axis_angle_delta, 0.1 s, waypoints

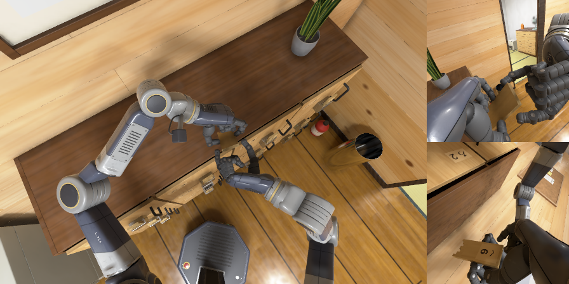R 484 70 1469, 86 50 -11, -51 84 -17, 39, tips 15 10 125, 15 83 125, 6 44 75, -10 41 66, -21 39 60. L 518 83 1434, -27 -36 -89, -52 84 -18, 26, tips 17 -19 106, 17 -75 107, 6 -45 63, -10 -43 56, -22 -42 51. Camera 326 88 2035, 28 5 -96, 21 -98 1

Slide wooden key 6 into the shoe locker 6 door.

right position: 0.4 0.2 0.0; rotation: 0.45 -0.89 0.09 0.1; gripper: 3.9; thumb: 0.0 0.0 0.0; index: 0.0 0.0 0.0; middle: -0.1 0.0 0.0; ring: 0.0 0.0 0.0; little: -0.1 0.0 0.0
left position: -0.1 -0.1 0.1; rotation: 0.74 -0.40 -0.54 0.6; gripper: 1.1; thumb: 0.0 -0.4 -0.1; index: 0.1 0.4 -0.1; middle: 0.0 0.1 0.1; ring: 0.0 0.0 0.0; little: 0.1 0.1 0.1
